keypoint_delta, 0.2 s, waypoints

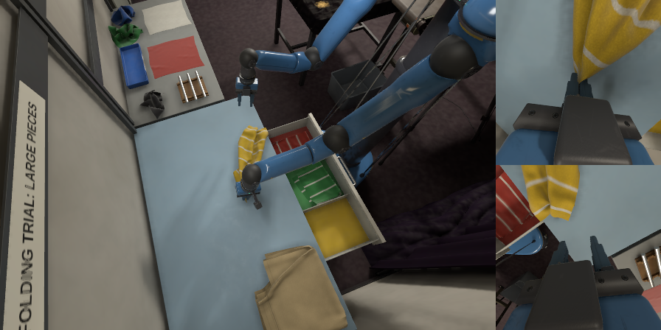R -46 889 719, -10 98 -17, -99 -10 2, 45. L -49 990 291, -16 99 -6, 97 17 20, 6. Base. Camera 1826, -4 91 41, 100 4 0

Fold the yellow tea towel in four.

R498500516497501506497499502 L509503475493498500505500500 B500500500
